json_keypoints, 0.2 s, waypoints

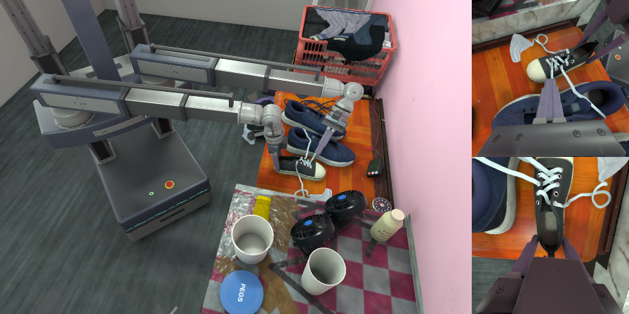R 570 414 33, 15 14 -98, 69 -72 0, 49. L 627 553 74, 18 -57 -80, -88 -45 12, 0. Camera 1034 -57 912, -52 31 -80, 53 85 -1
{"right": {"points": [551.8, 396.7, 149.9, 546.5, 438.6, 32.4, 594.0, 389.0, 32.7]}, "left": {"points": [605.5, 621.6, 170.4, 618.5, 548.6, 75.5, 636.2, 557.6, 73.0]}}

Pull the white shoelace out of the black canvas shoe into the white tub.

{"right": {"points": [551.6, 395.9, 149.9, 548.9, 434.4, 32.5, 589.4, 391.8, 32.3]}, "left": {"points": [605.7, 621.4, 170.3, 613.2, 546.0, 75.9, 641.5, 560.4, 72.0]}}
